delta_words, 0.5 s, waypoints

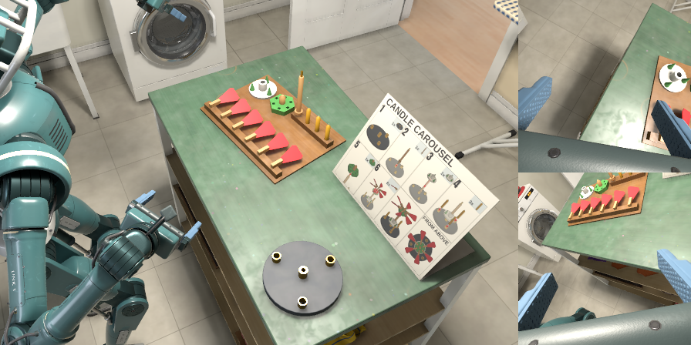R -186 865 602, 27 50 82, 83 31 -46, 110. L -287 887 1409, 47 77 44, 69 -1 -73, 110. Base. Camera 1180, 0 77 64, 100 0 0

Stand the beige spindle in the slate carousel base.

R right 1 down 1 near 1 tipaway 0 L right 1 near 1 B514464492
